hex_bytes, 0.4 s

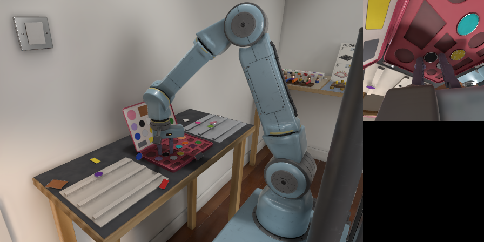R -74 416 740, 0 100 -1, 98 1 20, 28. Camera 441, 0 38 92, 100 1 0

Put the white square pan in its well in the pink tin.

808809774800800800912
